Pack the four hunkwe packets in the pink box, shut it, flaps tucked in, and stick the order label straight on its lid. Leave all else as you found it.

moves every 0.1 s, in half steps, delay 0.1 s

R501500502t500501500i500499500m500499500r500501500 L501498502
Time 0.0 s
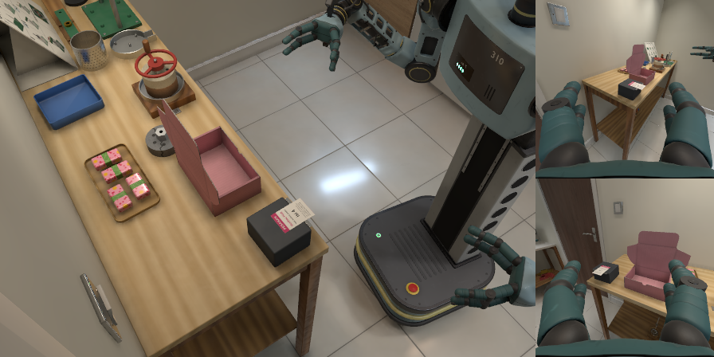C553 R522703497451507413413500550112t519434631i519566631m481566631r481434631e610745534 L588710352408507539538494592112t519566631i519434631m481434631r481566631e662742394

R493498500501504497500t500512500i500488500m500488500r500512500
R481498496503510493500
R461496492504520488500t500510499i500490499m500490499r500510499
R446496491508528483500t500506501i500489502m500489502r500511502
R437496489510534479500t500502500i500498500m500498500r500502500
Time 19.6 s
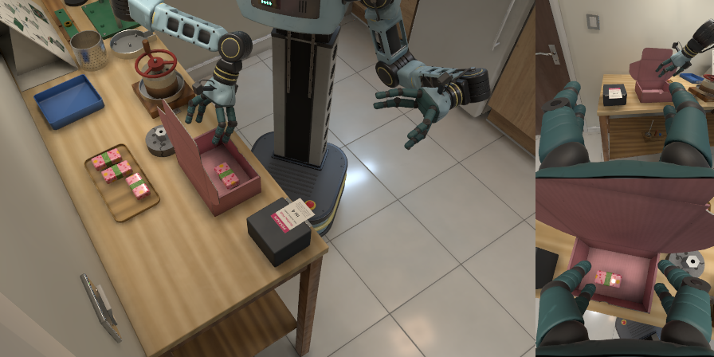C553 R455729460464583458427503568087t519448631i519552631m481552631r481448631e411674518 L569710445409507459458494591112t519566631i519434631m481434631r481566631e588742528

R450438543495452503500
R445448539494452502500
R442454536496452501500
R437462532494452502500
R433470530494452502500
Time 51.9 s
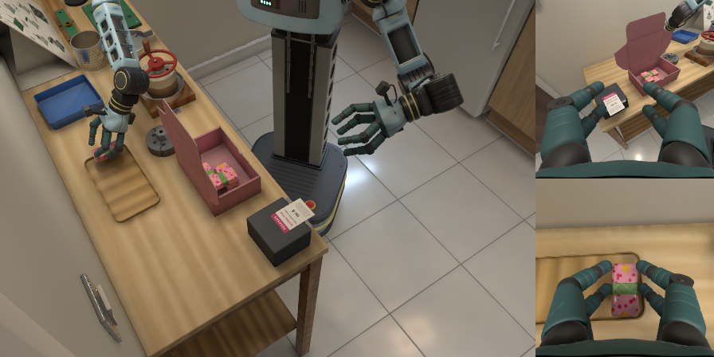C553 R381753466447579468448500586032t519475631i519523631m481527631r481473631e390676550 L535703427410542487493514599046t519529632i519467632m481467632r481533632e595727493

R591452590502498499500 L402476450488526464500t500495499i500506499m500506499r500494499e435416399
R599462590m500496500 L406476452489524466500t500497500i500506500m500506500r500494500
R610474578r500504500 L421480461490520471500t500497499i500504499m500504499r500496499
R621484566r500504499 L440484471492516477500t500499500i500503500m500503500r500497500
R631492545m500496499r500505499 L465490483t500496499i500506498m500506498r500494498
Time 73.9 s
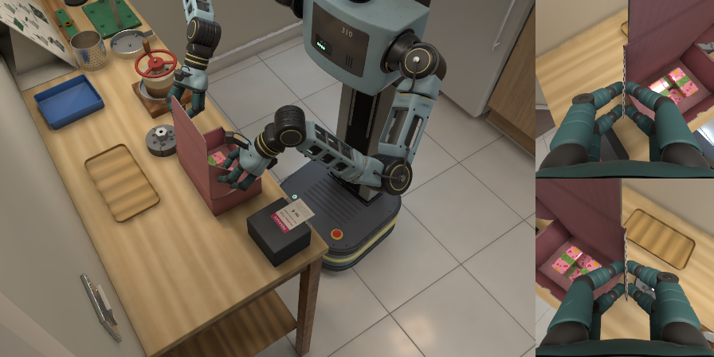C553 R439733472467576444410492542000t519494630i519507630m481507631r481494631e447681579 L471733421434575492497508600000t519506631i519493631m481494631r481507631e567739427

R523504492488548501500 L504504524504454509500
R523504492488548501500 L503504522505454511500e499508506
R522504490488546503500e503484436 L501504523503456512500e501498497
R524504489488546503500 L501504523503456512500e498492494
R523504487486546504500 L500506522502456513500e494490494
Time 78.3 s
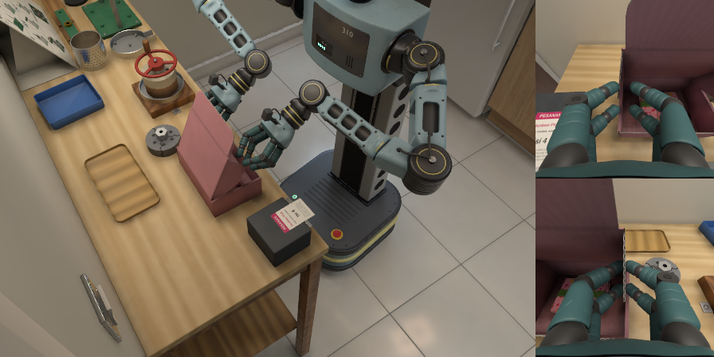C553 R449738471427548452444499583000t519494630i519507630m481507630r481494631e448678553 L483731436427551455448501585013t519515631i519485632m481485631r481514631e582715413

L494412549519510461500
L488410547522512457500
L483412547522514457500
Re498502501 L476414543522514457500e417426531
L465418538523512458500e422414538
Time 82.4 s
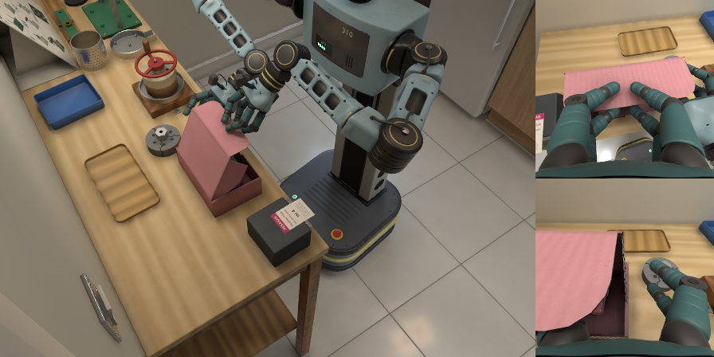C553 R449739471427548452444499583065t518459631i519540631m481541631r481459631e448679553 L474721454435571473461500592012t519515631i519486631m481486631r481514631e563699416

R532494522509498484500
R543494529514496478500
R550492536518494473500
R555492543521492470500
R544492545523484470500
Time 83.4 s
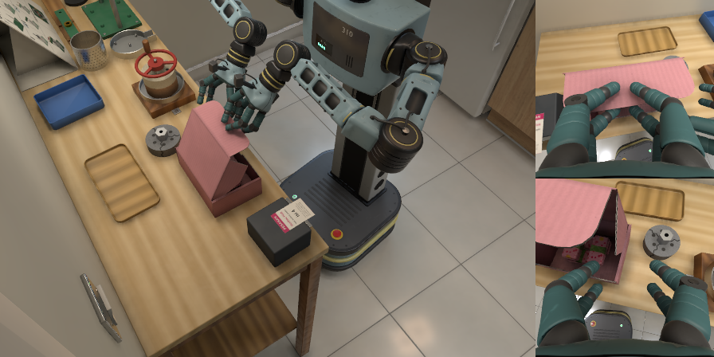C553 R458737485456578455427499568065t518459631i519540631m481541631r481459631e447677573 L474721454435571473461500592012t518514631i519486631m481486631r481514631e563699416

R460490527510464479500
R431484515498474472500 Lt500501500
R406478493487484466500
R394474470482490462500 Lt501500500
R396474449479492461500
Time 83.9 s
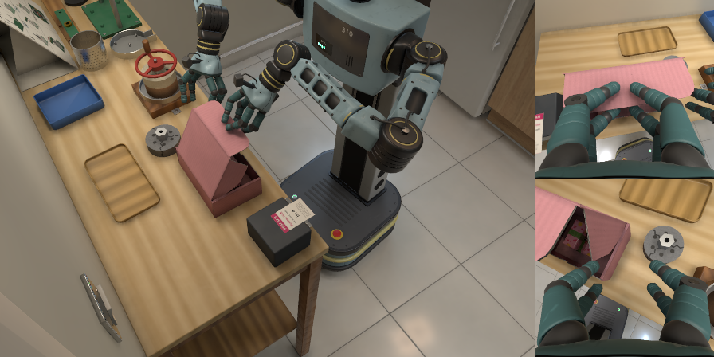C553 R447735487482584449415513552065t518459631i519541631m481541631r481459631e449684591 L474721454435571473461500592011t518514631i519486631m481486631r481514631e563699416

R406476435478492459500e484508458
R420480423476492461500e481506438
R438486414476492461500e478514423 Lt500501500
R458494405476494461500
R482504394478494459500
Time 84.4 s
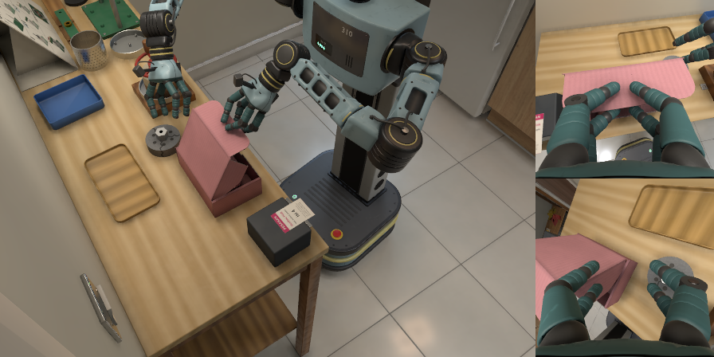C553 R429731473510577437421545543065t518459631i519541631m481541631r481459631e446687583 L474721454435571473461500592011t519514631i519486631m481486631r481514631e563699416

R504514384479494461500
R526524380480494463500
R540534380482494466500
R549542383486494471500
R554548401489496481500 Lt499501501i500499501
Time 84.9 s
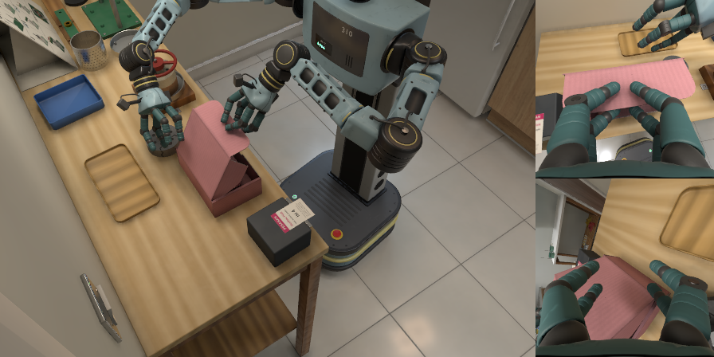C553 R432735447533561428437571531065t518459631i519541631m481541631r481459631e444697557 L474721454435571473461500592012t519514631i519486631m481486631r481514631e562699416

R553556431
R546556460497500495500
R538550482
R527536494 Lt500499500
R516520499 Li500501499
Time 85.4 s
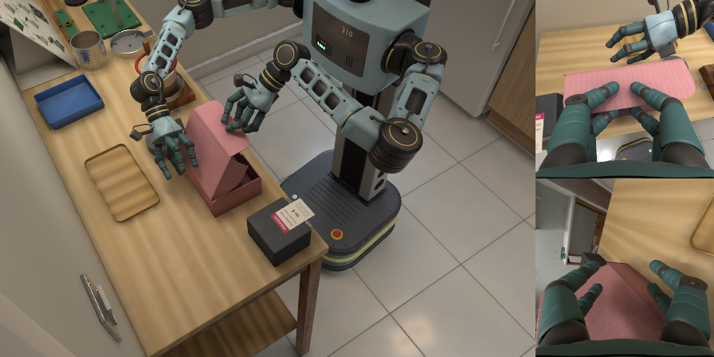C553 R440745437537557427440575529065t518459631i519541631m481541631r481459631e446703550 L474721454435571473461500592013t518514632i519485632m481486631r481514631e563699416

hold
hold
Lt500500499
hold
hold
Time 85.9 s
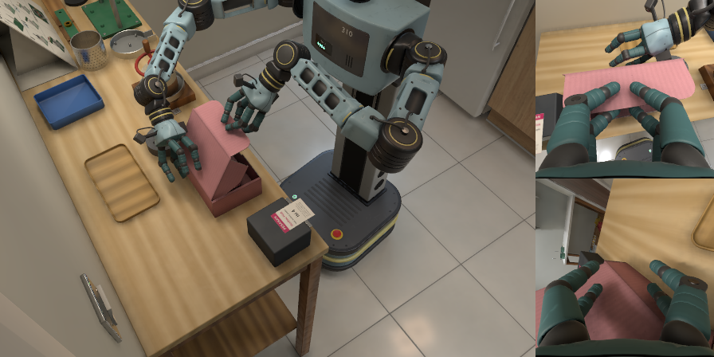C553 R441747437537557427440575529065t518459631i519541631m481541631r481459631e446705550 L474721454435571473461500592012t519514631i519486631m481486631r481514631e563699416

R511498502500502500500
R518498505502504499500 L503502501
R519498507 L507508503
R513500506500500500500e498492501 L512516504
L519526507500498500500
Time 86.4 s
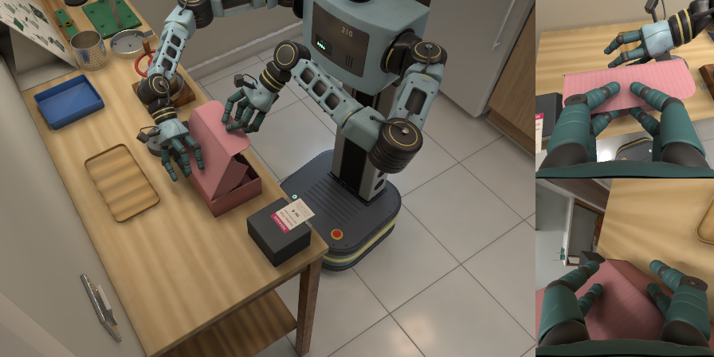C553 R443746438536557426441575530065t518459631i519541631m481541631r481459631e445704551 L474722454435571473461500592012t519514631i519486631m481486631r481514631e563699416

R504500502498498504500 L520536508t500500501
R506500501499496506500 L517544511500494500500m500501500r500498499
R506500501497496507500 L509550513500490500500t500497499i500505499m500505498r500493498
R507500503496494508500 L502552513500486500500t500495498i500506498m500507498r500492497
R505500504494492509500 L496554515501486497500t500497498i500504499m500505498r500496498
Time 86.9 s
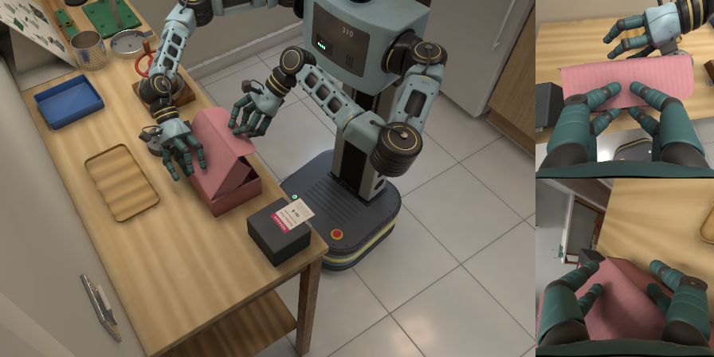C553 R444746438536558426438573527065t518459631i519541631m481542631r481459631e445703552 L477729456435570470458500591008t519513631i519489630m481488630r481511630e563702416

R506500506493490512500 L496552515501488497500t500502501i500495502m500496502r500505502
R509498506493488514500 L500548514500490500500i500493503m500494502
R512498507492486517500 L505548511500492500500i500493503r500505502
R511500505492486520500 L507550507i500494503
R511500505490484521500 L509550506i500494502
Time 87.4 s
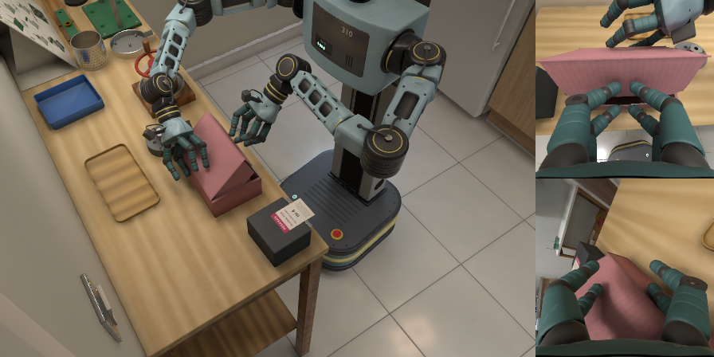C553 R445747439536557426429568518065t518459631i519541631m481542631r481459631e445704553 L477740459438570465451500587010t519514631i519487630m481487631r481513631e559706418

R512500507490484521500 L509546506i500495502
R512502507490484521500 L509540506
R511502509490484521500 L509536506
R510504508492484520500 L508534504
R510504508492484520500 L511530505i500498501
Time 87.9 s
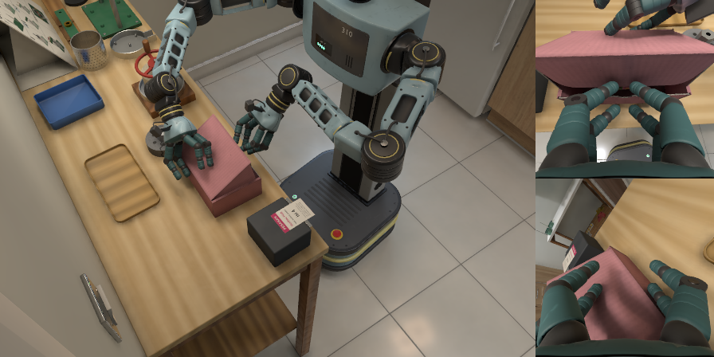C553 R447747440536557426419558505065t518459631i519541631m481542631r481459631e444704555 L478749460439571465450500587013t519514631i519484632m481486631r481514631e559711419

R512504507490484521500 L511522505
R511504509490484521500 L514510507i500499500
R508504509492484520500r500501500 L522498504i500500499
R507504507492486517500 L533490502i500501499
R507504507492486517500 L542486501
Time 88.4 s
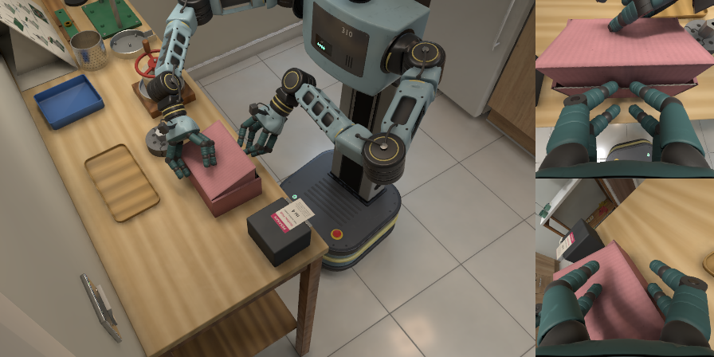C553 R448748442536557426411546493065t518459631i519541631m481542631r481458631e444705557 L481752461439570465450500587014t519514631i519484632m481486631r481514631e560713419

R506504506491486518500 L546484501i500502500
R507504507490484521500 L545484499
R507504507490484521500r500502500 L538486499
R504506507490484521500 L524490501
R504506507492486520500
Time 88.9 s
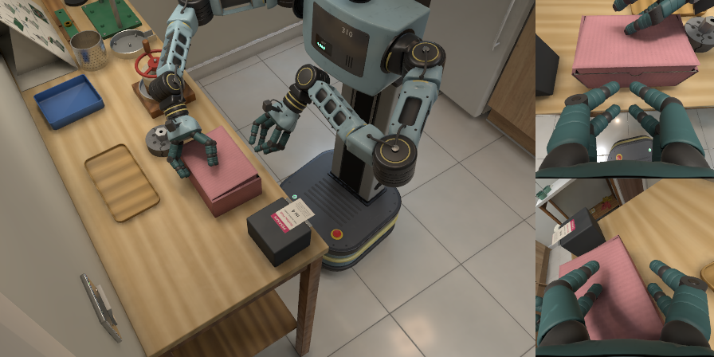C553 R449749443536557426408533481065t518459631i519541631m481542631r481459631e444707558 L490749460438570465450500587012t519514631i519486632m481486631r481514631e565712416

R502506506492488517500
R503504505494490513500
R502502503496492508500
hold
R502502503r500502500
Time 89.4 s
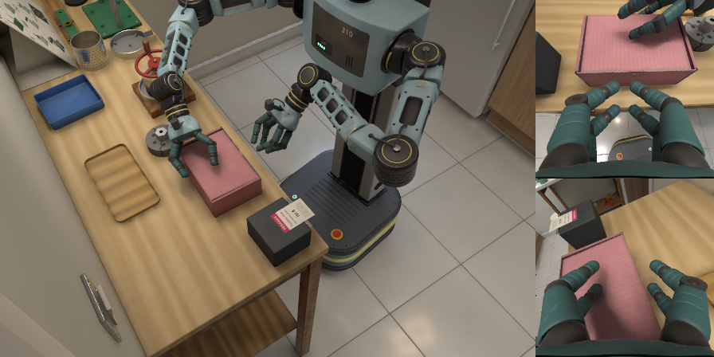C553 R450749443536557426407523472065t518459631i519541631m481542631r481459631e444708559 L491749461439571465450500587012t519514631i519486632m481486631r481514631e566711416

hold
hold
R501486502 L504484502
R501468502 L507466503
R501442502 L511442505
R503424501r500499500e497462499 L513424508
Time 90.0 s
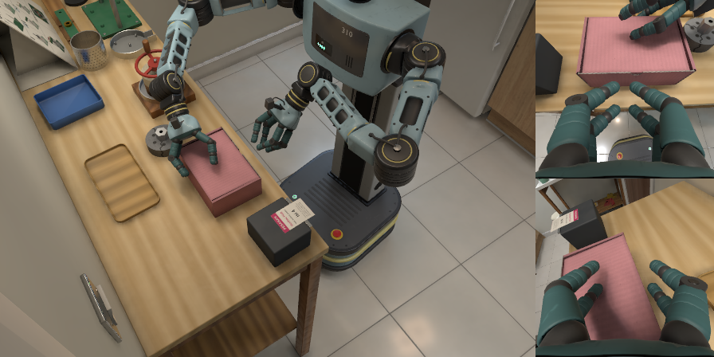C553 R449748443536557426407523472065t518459631i519541631m481542631r481460631e444708559 L491747461439571465450500587012t519514631i519486632m481486631r481514631e565711416

R504416502r500499500e497458499 L516418509
R503418501 L514420510
R503432501 L512434507
R503448501 L509448506
R503468501 L505468504
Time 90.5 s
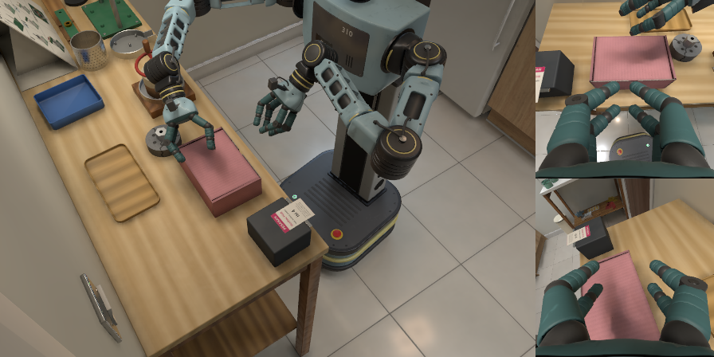C553 R450732444536557426407522472065t518459631i519541631m481542631r481459631e444700560 L493732462439571465450500587012t519514631i519486632m481486631r481514631e564703416

L504484502
hold
hold
hold
B496501504
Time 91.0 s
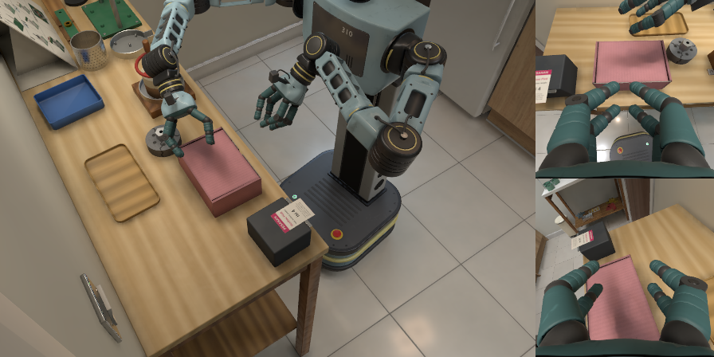C553 R450729443536557426407522472065t518459631i519541631m481542631r481459631e444698560 L494728463439571465450500587012t519514631i519486632m481486631r481514631e563702416

B484504514
B472507524
R513492506499500503500 B469508527
R512492504 B477507520
hold
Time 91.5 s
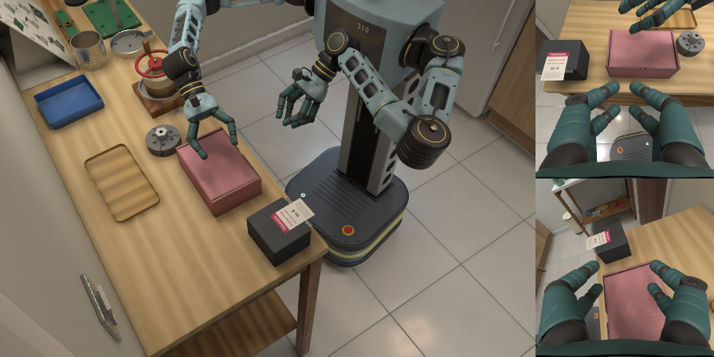C553 R468728442541557429409522465065t518459631i519541631m481542631r481459631e451698558 L510727464441570460444500583012t519514631i519486632m481486631r481514631e579701421

hold
hold
hold
hold
hold
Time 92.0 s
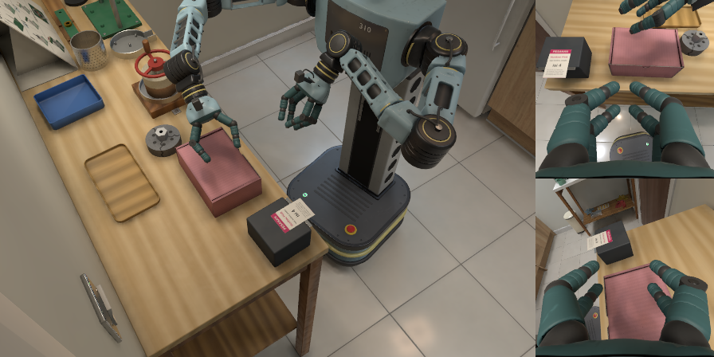C553 R467729441541557429409522465065t518459631i519541631m481542631r481459631e453698556 L509728463442571460444500583012t519514631i519486632m481486631r481514631e583702422

hold
hold
hold
hold
hold
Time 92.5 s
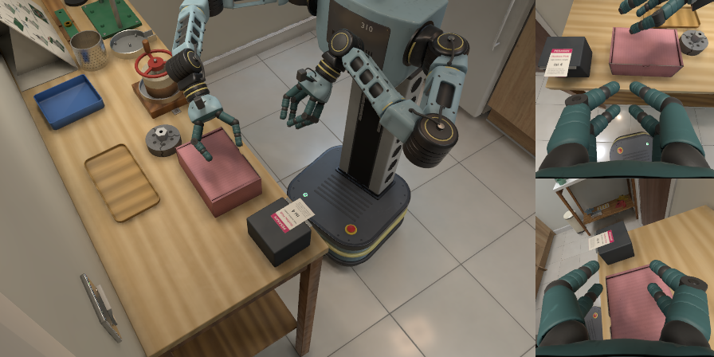C553 R467729441541557429409522465065t518459631i519541631m481542631r481459631e453698556 L510728463441571460444500583012t519514631i519486632m481486631r481514631e583702422

hold
hold
R497500502504506495500 L500506486493506497500t500506500i500494499m500494500r500506500
R493502504511512491500 L502514470488512493500
R488504508516520484500 L502520456481520489500r500505500
